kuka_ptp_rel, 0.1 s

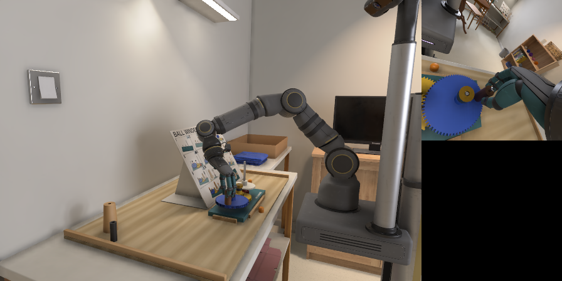R joints -5 36 28 83 19 82 -114, 383 248 94, -6 -3 -100, -77 64 3, 18, tips 12 24 104, 21 56 105, 5 52 105. Torso joints 439. Base. Camera 83 1034 391, 41 -90 -15, -91 -42 1

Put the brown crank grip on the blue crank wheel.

GRIP(32.7)
SET_thumb({thumb_x 0.5, thumb_y -3.0, thumb_z 0.0})
SET_index({index_x 0.0, index_y 2.4, index_z 0.0})
SET_middle({middle_x 0.0, middle_y 4.2, middle_z 0.0})
